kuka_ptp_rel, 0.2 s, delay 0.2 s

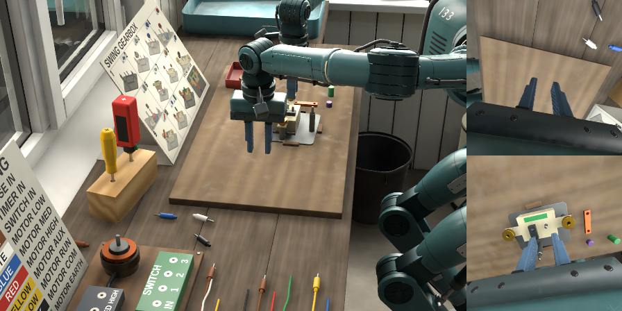R joints 91 15 -89 89 91 -91 76, 458 -4 118, 0 1 -100, -4 -100 -1, 27. L joints 119 50 -124 92 -72 79 124, 493 305 142, -1 0 -100, 100 -1 -1, 27. Torso joints 287. Base. Camera 288 1635 973, 16 -83 -54, -98 -18 -2

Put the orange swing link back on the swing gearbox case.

R: PTP_REL {A1 -1.61, A2 6.50, A3 -0.93, A4 5.13, A5 -1.75, A6 1.39, A7 -2.04}
L: PTP_REL {A1 -0.10, A2 -0.03, A3 -0.02, A4 -0.04, A5 -0.03, A6 -0.08, A7 -0.01}
